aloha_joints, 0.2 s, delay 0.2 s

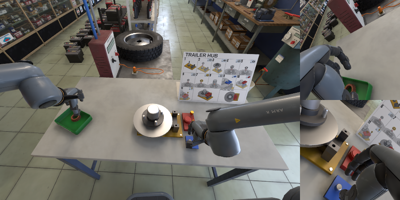R joints 99 85 -127 143 -152 56 -73, 370 -210 935, -1 2 -100, 100 -8 -1, 29, tips 17 24 124, 26 70 125, 6 70 125, -13 40 67. L joints 110 101 -122 124 -119 49 -109, 490 303 1037, 1 0 -100, -97 -26 -1, 29, tips 18 -16 108, 27 -78 109, 6 -44 75, -13 -40 66. Torso joints 729. Head -2 49. Camera 128 -3 1481, 66 -2 -75, -4 -100 0
[1.926, 1.766, -2.131, 2.163, -2.083, 0.863, -1.896, 0.30, 0.018, -0.016, 0.108, 0.027, -0.078, 0.109, 0.006, -0.044, 0.075, -0.013, -0.040, 0.066, 1.723, 1.486, -2.208, 2.500, -2.652, 0.971, -1.266, 0.30, 0.017, 0.024, 0.124, 0.026, 0.070, 0.125, 0.006, 0.070, 0.125, -0.013, 0.040, 0.067, 0.729, -0.038, 0.851]

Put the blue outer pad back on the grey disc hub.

[1.928, 1.771, -2.131, 2.169, -2.085, 0.865, -1.895, 0.30, 0.018, -0.015, 0.108, 0.027, -0.078, 0.109, 0.006, -0.044, 0.075, -0.013, -0.040, 0.066, 1.559, 1.331, -2.149, 2.407, -2.743, 1.043, -1.103, 0.31, 0.017, 0.024, 0.124, 0.026, 0.070, 0.125, 0.006, 0.070, 0.125, -0.013, 0.040, 0.067, 0.729, -0.037, 0.850]
